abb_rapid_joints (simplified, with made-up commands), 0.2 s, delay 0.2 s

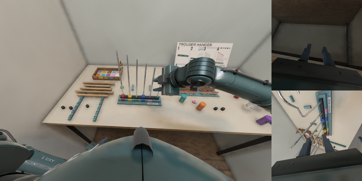R joints 72 47 -68 132 57 -75 -14, 439 -78 993, 54 39 -74, -81 2 -58, 35. L joints 37 57 -118 130 -38 -70 -77, 258 166 708, 71 -22 -67, 29 96 0, 35. Torso joints 360. Base. Head 3 46. Camera 110 4 1289, 70 3 -72, 5 -100 0
T_ROB_R: MoveAbsJ [72.0,47.1,-67.5,132.0,56.7,-75.4,-14.0], v10, fine, tool0;
T_ROB_R: g_MoveTo 35.3;
T_ROB_L: MoveAbsJ [37.2,56.6,-118.5,130.1,-37.9,-70.1,-76.7], v10, fine, tool0;
T_ROB_L: g_MoveTo 35.4;
Set_torso [359.7];
Set_base [0.0,0.0,0.0];
Set_head [2.8,45.7];

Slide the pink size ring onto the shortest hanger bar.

T_ROB_R: MoveAbsJ [70.2,54.8,-60.2,131.5,68.0,-72.7,-5.8], v200, fine, tool0;
T_ROB_L: MoveAbsJ [37.2,56.5,-118.4,130.2,-37.9,-70.2,-76.8], v10, fine, tool0;
Set_base [0.0,-0.2,0.0];
Set_head [3.0,45.6];
